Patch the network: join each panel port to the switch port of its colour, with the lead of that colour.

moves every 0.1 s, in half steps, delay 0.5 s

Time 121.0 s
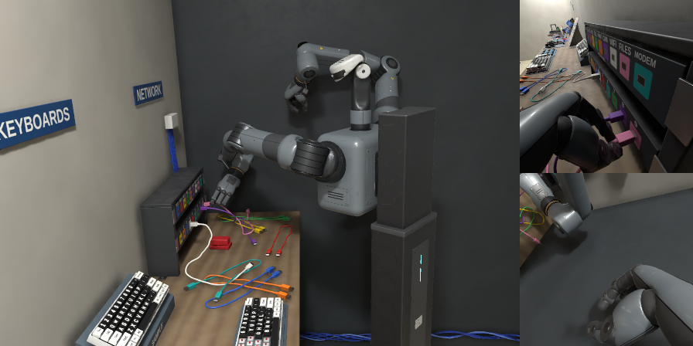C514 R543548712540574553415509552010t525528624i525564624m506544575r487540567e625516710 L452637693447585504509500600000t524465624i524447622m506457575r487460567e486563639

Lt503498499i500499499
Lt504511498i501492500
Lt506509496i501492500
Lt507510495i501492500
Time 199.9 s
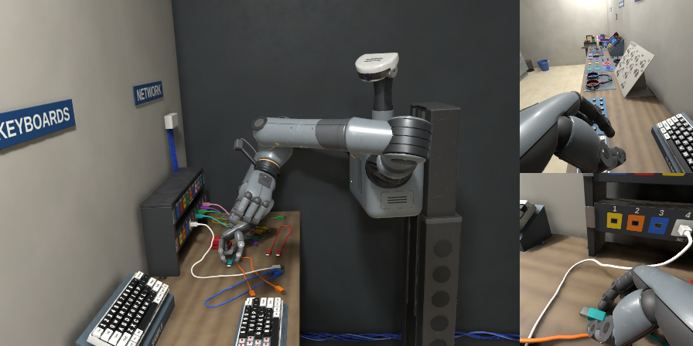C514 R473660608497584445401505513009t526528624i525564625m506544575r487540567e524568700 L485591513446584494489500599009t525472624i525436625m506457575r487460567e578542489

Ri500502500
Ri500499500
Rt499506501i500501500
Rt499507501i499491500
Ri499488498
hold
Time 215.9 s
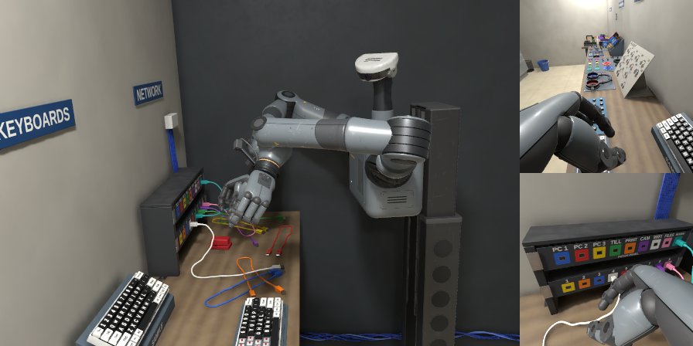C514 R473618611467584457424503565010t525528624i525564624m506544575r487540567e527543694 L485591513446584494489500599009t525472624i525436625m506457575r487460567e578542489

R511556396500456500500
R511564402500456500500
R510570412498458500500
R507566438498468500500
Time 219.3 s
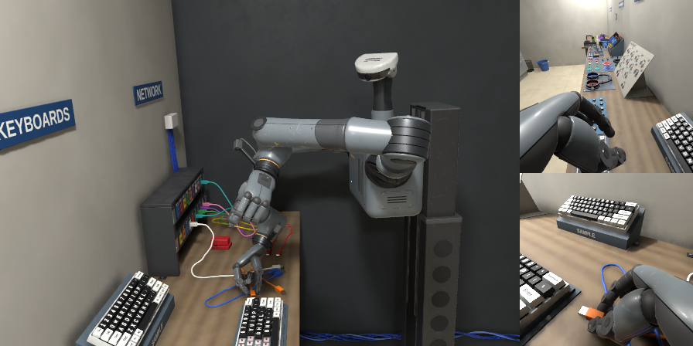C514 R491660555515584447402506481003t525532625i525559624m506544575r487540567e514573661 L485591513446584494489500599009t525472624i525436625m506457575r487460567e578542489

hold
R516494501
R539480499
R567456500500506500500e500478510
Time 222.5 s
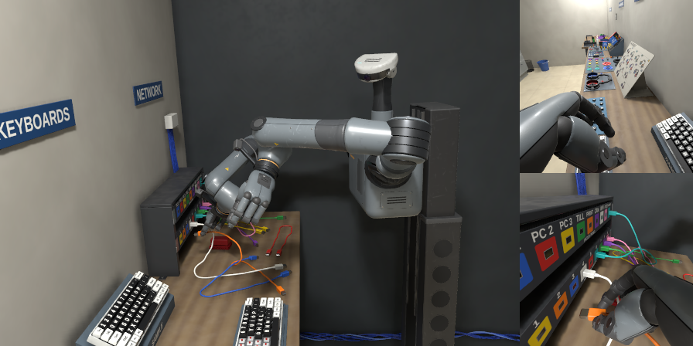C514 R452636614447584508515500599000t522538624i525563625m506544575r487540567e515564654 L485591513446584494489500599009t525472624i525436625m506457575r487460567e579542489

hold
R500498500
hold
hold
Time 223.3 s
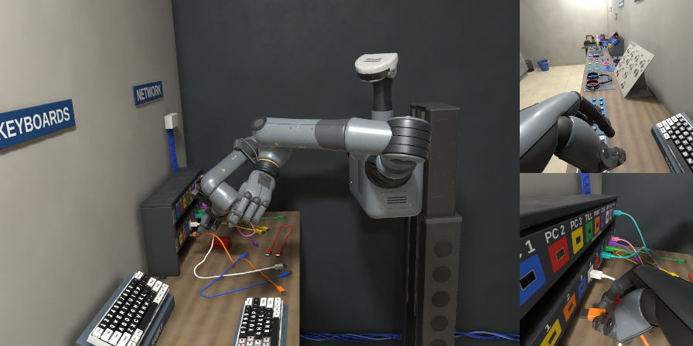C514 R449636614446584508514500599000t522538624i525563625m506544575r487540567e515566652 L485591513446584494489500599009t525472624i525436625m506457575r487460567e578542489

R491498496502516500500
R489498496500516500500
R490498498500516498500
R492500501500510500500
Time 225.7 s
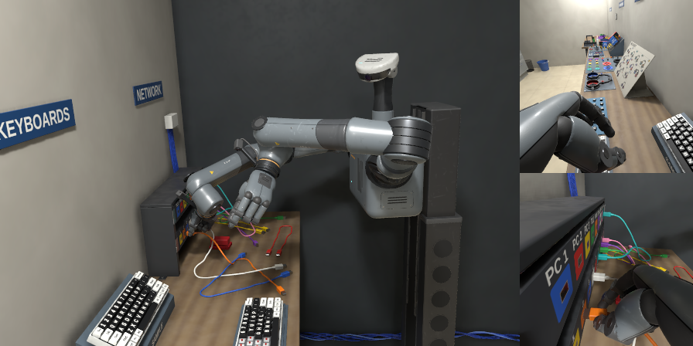C514 R443636613449584519533498594000t521539623i525564626m506544575r487540567e518573638 L485591513446584494489500599009t525472624i525436625m506457575r487460567e579542489

hold
R491500504t506486501i500500498
Rt512478500i500502499
Rt515479499i500503499
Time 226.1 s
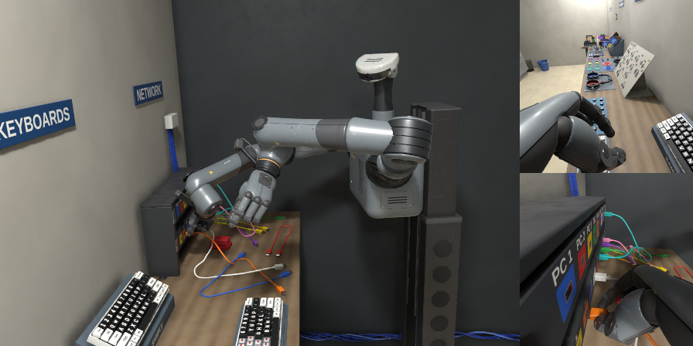C514 R442636613450584519533498594000t520539623i525564626m506544575r487540567e519574637 L486591513446584494489500599009t525472624i525436625m506457575r487460567e578542489

Rt505487499i500502499
Rt501488501i500499500
R496498499t497491503 L500500498
Rt494495504i500498501
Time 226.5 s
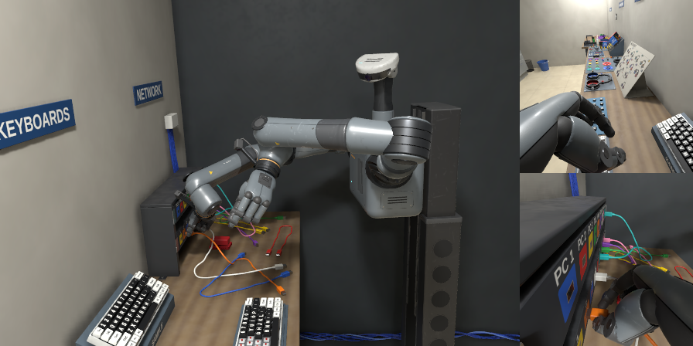C514 R441636613449584519533498594004t523534624i525564624m506544575r487540567e519574637 L485591513446584494489500599009t525472624i525436625m506457575r487460567e578542489

Rt492497502
Rt493498501
Rt498498500
Rt503498501 L500500502
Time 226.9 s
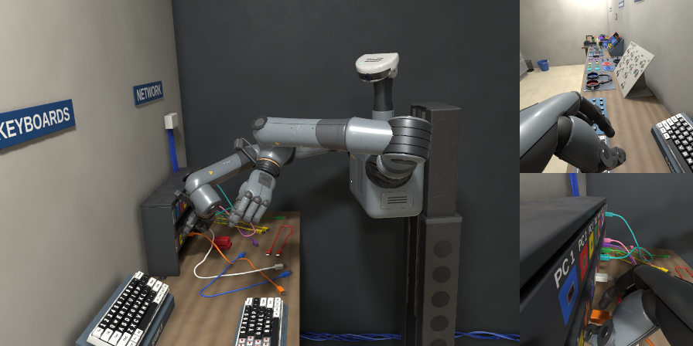C514 R442636614449584519533498595017t528521623i525566624m506544575r487540567e519574637 L486591513446584494489500599009t525472624i525436625m506457575r487460567e578542489

R500500502t504499501
R500500502500498500500t503499500
R508502503498492500500t502500500
R516504503498484500500t501499500
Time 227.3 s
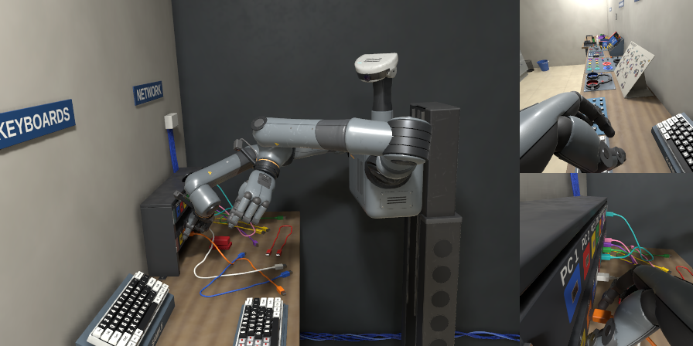C514 R441636613449584519533498595021t520517626i525564625m506544575r487540567e519574637 L485591512446584494489500599009t525472624i525436625m506457575r487460567e579543489

R519506506498480500500
R520506504498478500500
R520506504500478500500
R518504503500480500500
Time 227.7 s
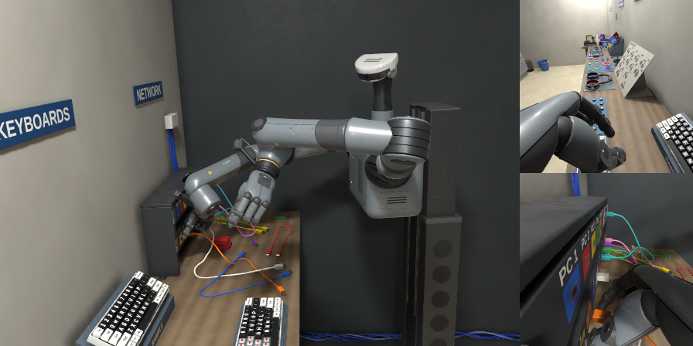C514 R441636613449584518531498595023t523515626i525564625m506544575r487540567e519574637 L485591513446584494489500599009t525472624i525436625m506457575r487460567e579542489

R512502502500488500500
hold
hold
hold
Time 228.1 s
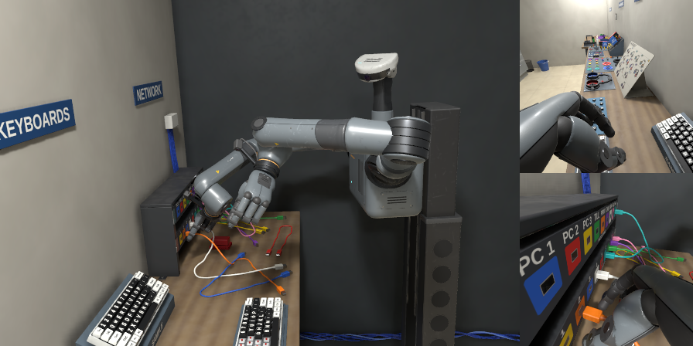C514 R445637614447584509517500599024t523514627i525564625m506544575r487540567e515568648 L485591513446584494489500599009t525472624i525436625m506457575r487460567e579542489

hold
R502494502
R501488504
R499490504
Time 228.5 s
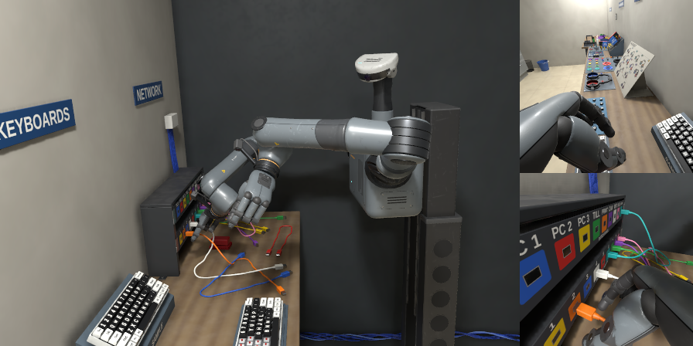C514 R447638614446584505509500600024t523514627i525564625m506544575r487540567e515566653 L485591513446584494489500599009t525472624i525436625m506457575r487460567e579542489

hold
hold
Rt502482497i499493500
Rt502501498i499488498
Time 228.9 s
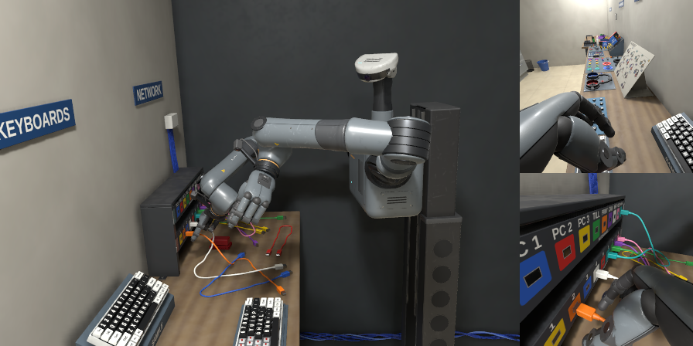C514 R447637614446584505509500600024t523514627i525564625m506544575r487540567e515565654 L485591513446584494489500599009t525472624i525436625m506457575r487460567e579542489

Rt501521498i499488497
Rt500534498
hold
hold
Rt502513497i500498499
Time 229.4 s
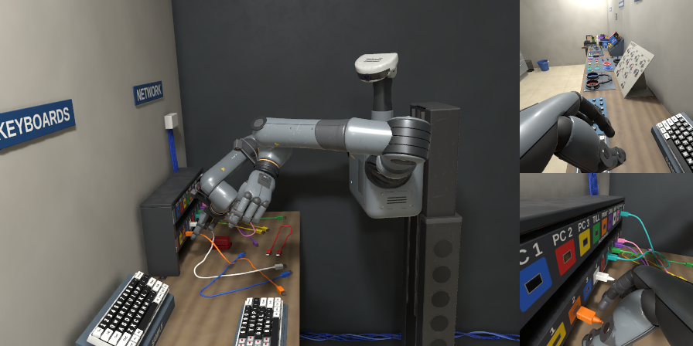C514 R447636615446584505509500600027t524510626i525563625m506544575r487540567e515565654 L485591513446584494489500599009t525472624i525436625m506457575r487460567e579542489

R500500502t502517496i500495499
Rt502520494i499493498
Rt503521493i499489496
Rt503520492i499485493
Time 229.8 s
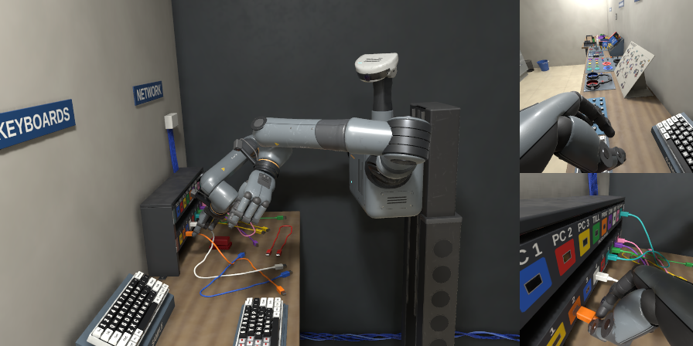C514 R447636615446584505509500600000t524533625i524552622m506544575r487540567e515565654 L485591513446584494489500599009t525472624i525436625m506457575r487460567e579542489

Rt503515492i499484492
hold
R493502505
R489502506
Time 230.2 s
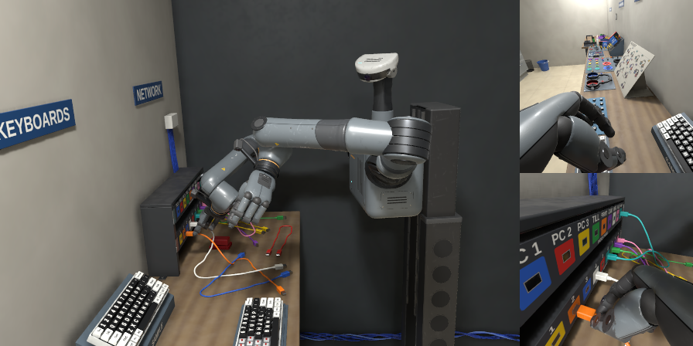C514 R447636615446584505509500600000t525539624i524555624m506544575r487540567e515565654 L485591513446584494489500599009t525472624i525436625m506457575r487460567e579542489

R484504509
R480506511
R476506510t502495502i500494497
R472506509t503492503i499492496
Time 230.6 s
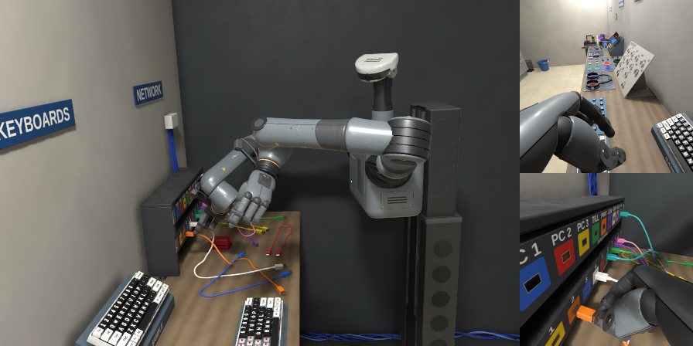C514 R447636615446584505509499600000t525543623i524554624m506544575r487540567e515565654 L485591513446584494489500599009t525472624i525436625m506457575r487460567e579542489

R468506508t505490503i499491495
R464510506t509491502i499490494
R464510506t515496501i500497499
R460514507t517499500i500499500
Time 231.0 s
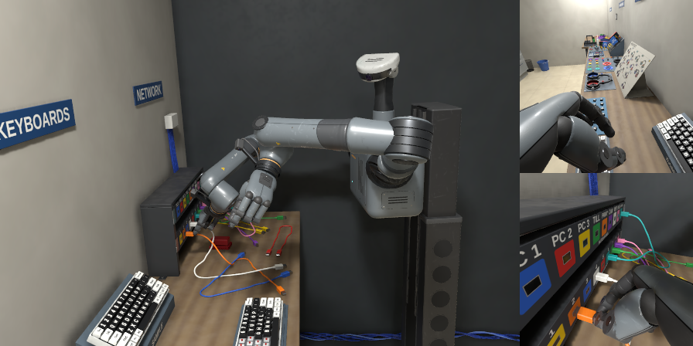C514 R447636615446584505509500600000t524542622i524554624m506544575r487540567e515565654 L486591512446584494489500599009t525472624i525436625m506457575r487460567e579542489

Rt517504499i500501502
Rt517507498i500501501
R478518508t516508496
R514520501t506508496
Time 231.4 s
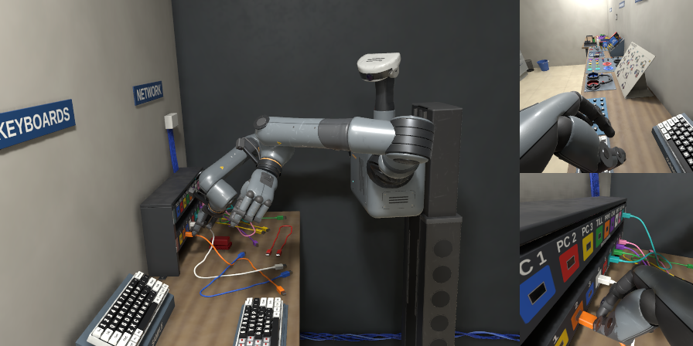C514 R445635616446584505509500600000t519536624i524549621m506544575r487540567e515565654 L487590513445584494489500599009t525472624i525436625m506457575r487460567e579542489

R524512500t496509496i500498499
Rt490512495i500496498
R510506502t488513495i499493496
Rt491515495i499491495
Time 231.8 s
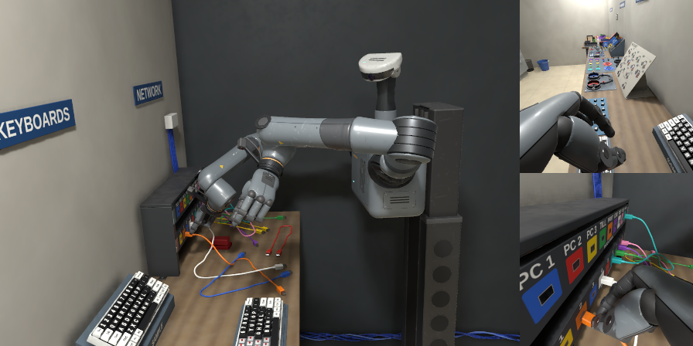C514 R442634616445584505508500600000t530537625i524551623m506544575r487540567e515566653 L487590512445584494489500599009t525472624i525436625m506457575r487460567e579542489

R506510503t495509496i500499498
Rt487499497i501508500
Rt483493497
Rt482488498i501510501
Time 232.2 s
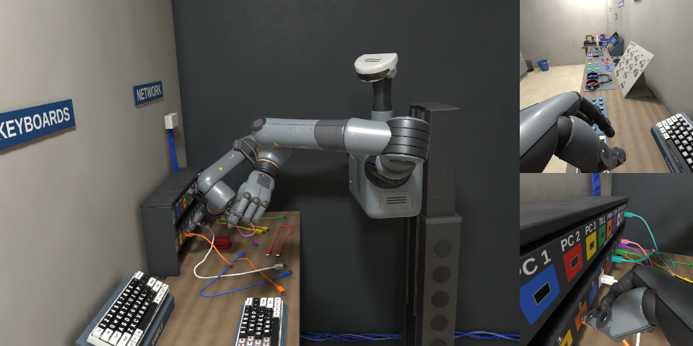C514 R444636616445583505509500600000t536536623i524553623m506544575r487540567e514565654 L485591513446584494489500599009t525472624i525436625m506457575r487460567e578542489

Rt481487500i501509502
Rt486492502i500505502
Rt503499504 L498500500
R500498498t512504504i500499501
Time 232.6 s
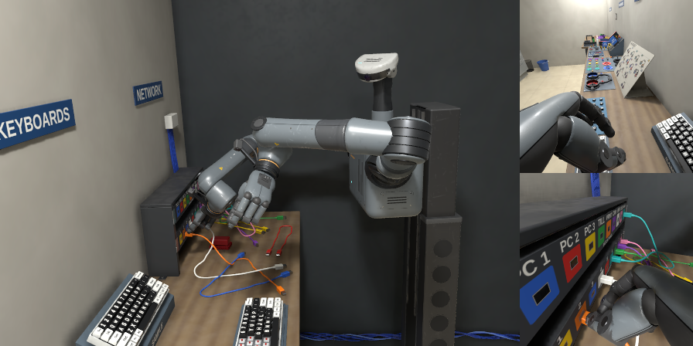C514 R444636616445583505509500600000t532536622i524554621m506544575r487540567e515565654 L485591513446584494489500599009t525472624i525436625m506457575r487460567e578542489

Rt513504502
Ri500499500
Rt507504499i500499500
R500500502t508506499
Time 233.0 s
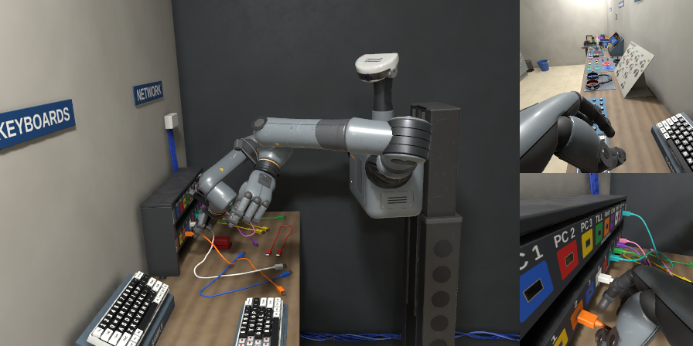C514 R445637617446584505510500600015t511523620i525566624m506544575r487540567e515565654 L485591513446584494489500599009t525472624i525436625m506457575r487460567e579542489

Rt508508499
Rt504509499 L500500502
Rt499508499
R504500499t494507498
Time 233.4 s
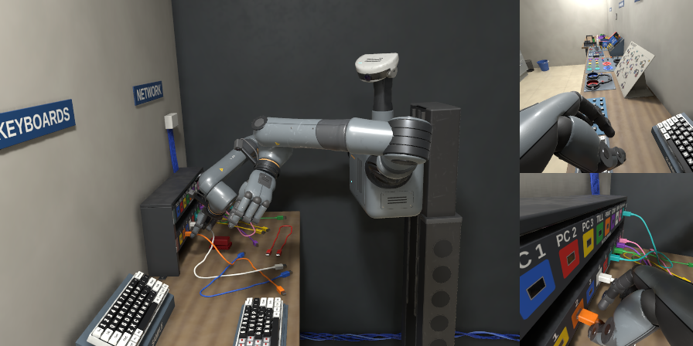C514 R445637616446584505509500600012t523526624i525565624m506544575r487540567e515565654 L486591513446584494489500599009t525472624i525436625m506457575r487460567e579542489

R510500492t490505498
R512502488t489503498
R509500494t492498499
Rt502495501
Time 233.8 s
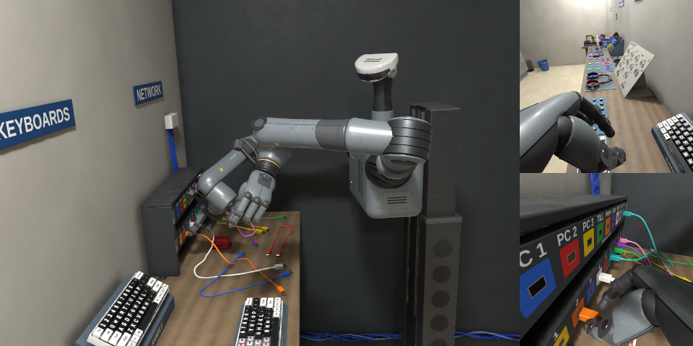C514 R445637616446584505509500600009t530529624i525564625m506544575r487540567e515565654 L485591512446584494489500599009t525472624i525436625m506457575r487460567e579542489

R500500500t506495501
Rt506497501
Rt503509500i499489498 L502500498
R500500498t502510500
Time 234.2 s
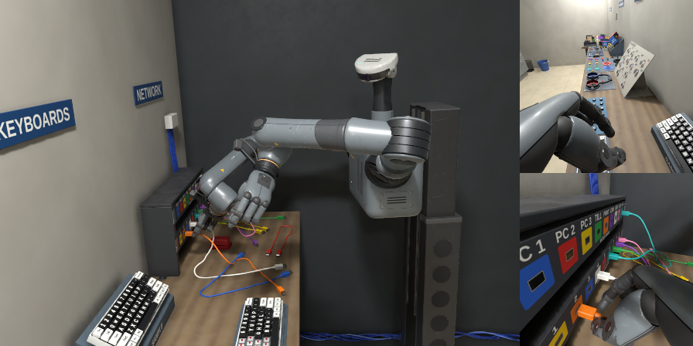C514 R446637615446584505509500600003t521534622i525564624m506544575r487540567e515565653 L485591513446584494489500599009t525472624i525436625m506457575r487460567e578542489

Ri499489498
Ri499492498
Rt501505500i499488497
Rt501508499i499487495
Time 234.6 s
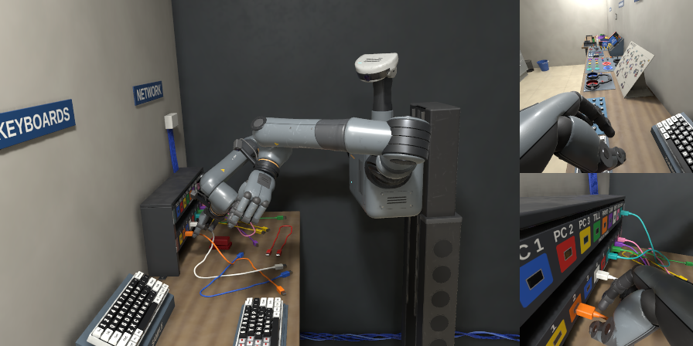C514 R447637614446584506509500600009t523529623i525564624m506544575r487540567e515565653 L485591513446584494489500599009t525472624i525436625m506457575r487460567e578542489

Rt502511498i499484493
Rt502513496i499484492 L498500500
Rt502515494
Rt502516493
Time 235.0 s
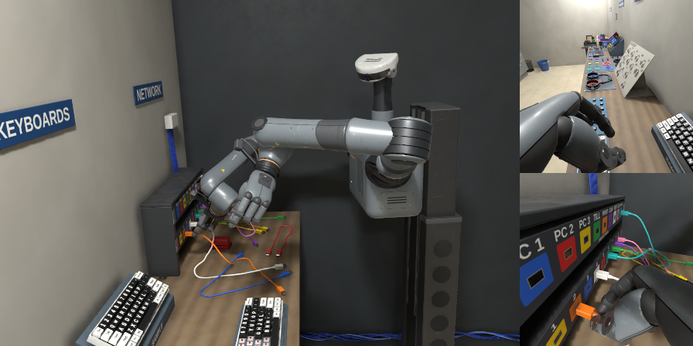C514 R447637614446584506510500600000t525537624i524556624m506544575r487540567e515565653 L485591513446584494489500599009t525472624i525436625m506457575r487460567e579543489

R500502502 L500500502
hold
hold
hold
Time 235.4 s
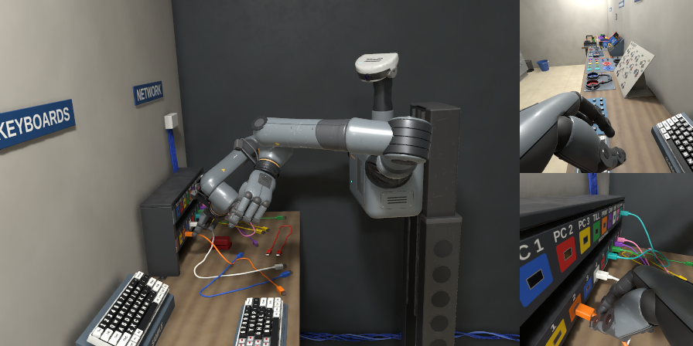C514 R447637614446584506510500600000t525537625i524554624m506544575r487540567e515565653 L485591513446584494489500599009t525472624i525436625m506457575r487460567e579543489

R494502501
R487502504
R481502505
R477504506
R470504507t501504499i500497498
R466504508t502507499i500494497
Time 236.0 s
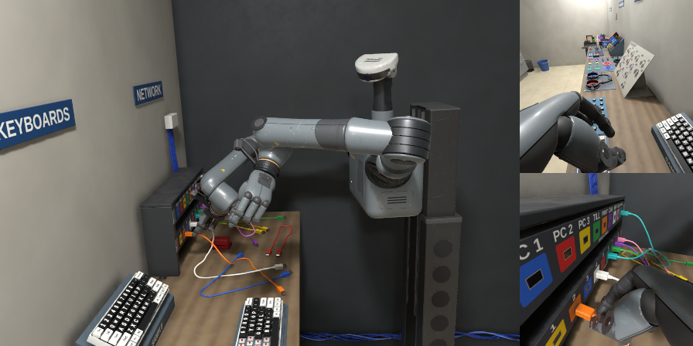C514 R447637614446584505509500600000t525536624i524553624m506544575r487540567e515565653 L485591513446584494489500599009t525472624i525436625m506457575r487460567e579542489

R462504507t504510498i499492496
R462504505t505514496i499489494
R462506505t507517495i499486494
R467508504t508518493i499486494
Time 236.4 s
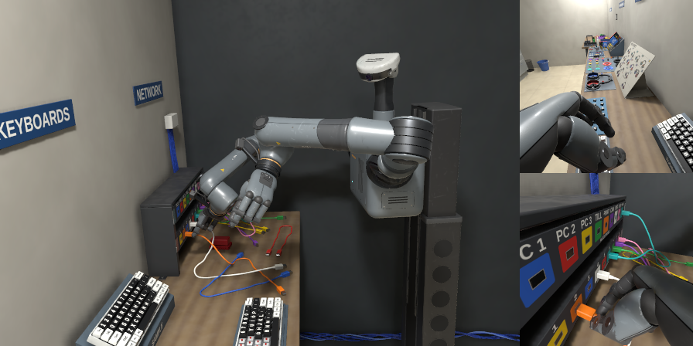C514 R446637614447584505509499600000t524536624i524553623m506544575r487540567e515566653 L486590513446584494489500599009t525472624i525436625m506457575r487460567e579542489

R485508503
R502508502
R502508502
R500504502t500503499i499492498
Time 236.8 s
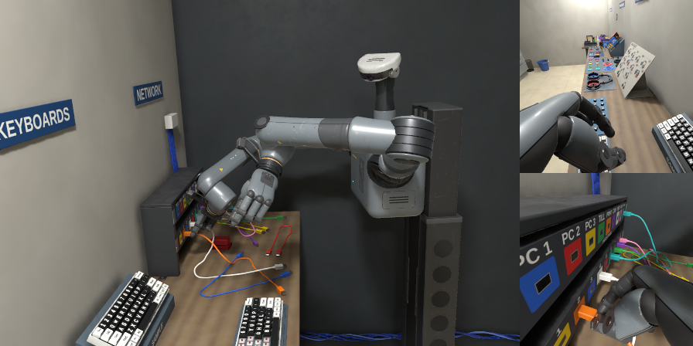C514 R445637615447585506510499600000t523537625i524554623m506544575r487540567e515567652 L487590513445583494489500599009t525472624i525436625m506457575r487460567e579542489

Rt500504498i499489497
Rt500506497i499488496
Rt500495499i500501499
R498504498t502488498i501508501 L498502498
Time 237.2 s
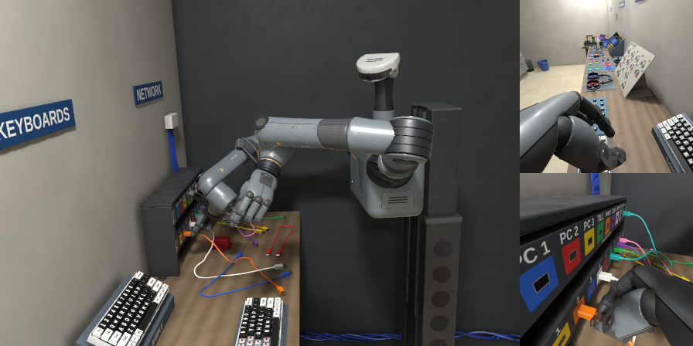C514 R445637615446584505509499600000t525538624i524555623m506544575r487540567e515566653 L486591513446584494489500599009t525472624i525436625m506457575r487460567e579542489

Rt502482498i501508501
Rt502488499i501508500 L500500498
Rt500500501i501507500
Rt499508502i500504501
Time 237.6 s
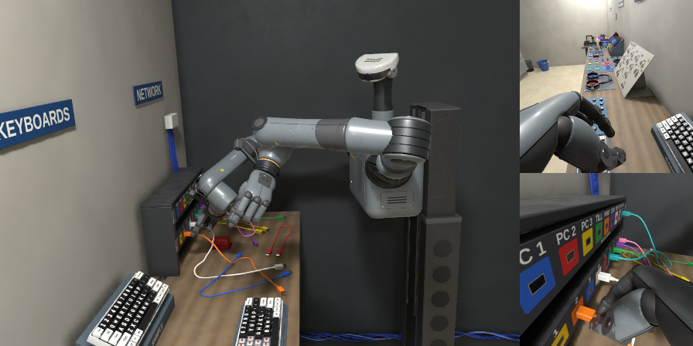C514 R446637615446584506509499600000t524535624i524553624m506544575r487540567e515565653 L485591513446584494489500599009t525472624i525436625m506457575r487460567e578542489

Rt499508501
R500500502 L500500502
Rt500503500
hold
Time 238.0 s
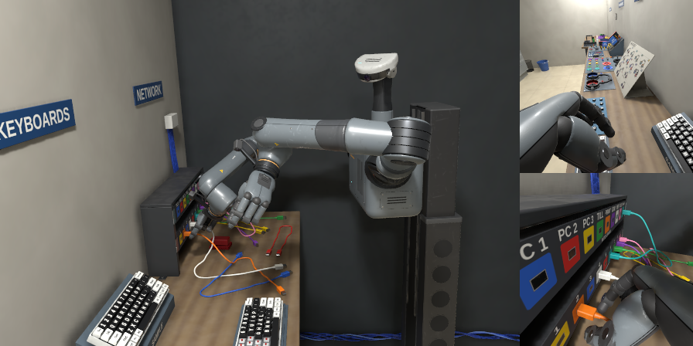C514 R445637615446584506509500600017t526519622i525561624m506544575r487540567e515566653 L485591512446584494489500599009t525472624i525436625m506457575r487460567e579543489

hold
hold
R518488499
R539474497
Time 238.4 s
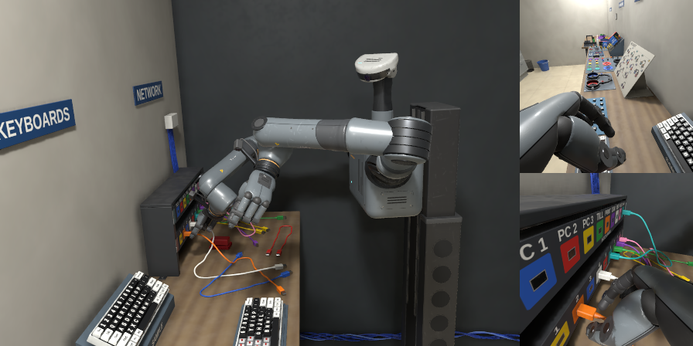C514 R445637615446584505509500600012t525526624i525565625m506544575r487540567e515566653 L485591512446584494489500599009t525472624i525436625m506457575r487460567e579543489

R566456496498494500500
R586444497498490500500
R598442499500486500500
R604444500500480498500
